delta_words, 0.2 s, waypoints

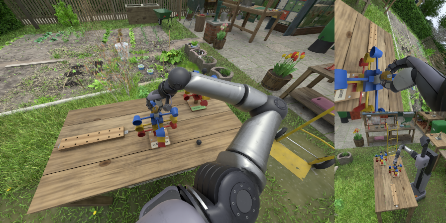R -53 380 332, 2 100 -1, -90 2 43, 21, tips 13 24 104, 20 56 105, 5 58 105, -8 36 47. Base. Head -33 50. Camera 645, 0 77 64, 100 0 0

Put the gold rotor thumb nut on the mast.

R right 0 cw 40 tipleft 1 close 15t503520493i498490497m500487495r500500500 B500500500 E501500
